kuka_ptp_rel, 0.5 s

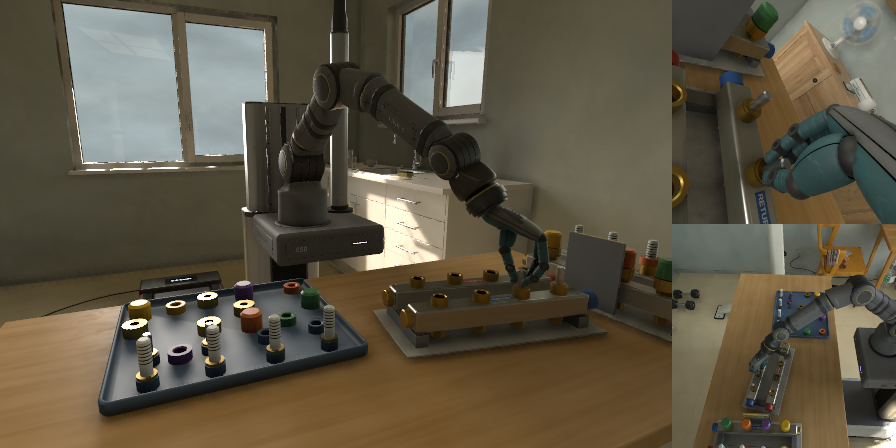R joints -2 43 15 80 9 21 -32, 623 170 95, 6 0 -100, 84 54 5, 4, tips 13 31 104, 21 46 105, 6 48 105. Torso joints 573. Base. Camera 1050 -328 307, -90 39 -21, 39 92 0

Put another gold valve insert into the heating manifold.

PTP_REL {A1 -0.41, A2 -1.65, A3 -0.45, A4 -0.58, A5 -0.09, A6 2.08, A7 0.85}
GRIP(8.2)
SET_thumb({thumb_x -1.1, thumb_y -13.5, thumb_z 3.4})
SET_index({index_x 1.2, index_y 8.8, index_z 1.9})
SET_middle({middle_x 0.6, middle_y 8.5, middle_z 2.7})
